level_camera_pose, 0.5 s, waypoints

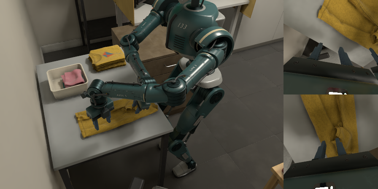R -31 928 898, -28 94 21, -35 -31 88, 32. L -176 867 744, 0 100 1, 74 -1 67, 53. Base. Camera 988, 0 68 73, 100 0 0
R492732475472594521465469588032 L456717436500600501574499567053 B500500500

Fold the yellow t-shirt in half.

R483721478483598507439484578035
